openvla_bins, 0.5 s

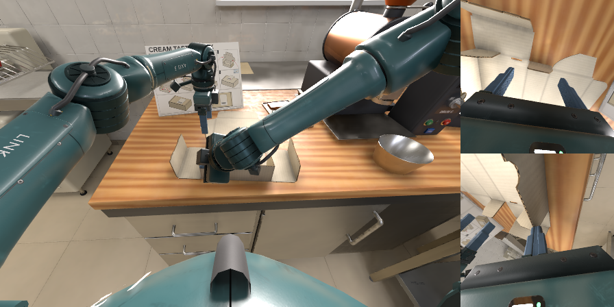R -74 32 483, -45 20 87, -3 97 -24, 0. L -83 -111 605, -1 74 68, 4 -67 74, 90. Base. Head 0 44. Camera 436, 0 -73 -69

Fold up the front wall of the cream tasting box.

128 128 128 128 128 128 0 126 126 130 128 128 128 209 128 128 128 128 128
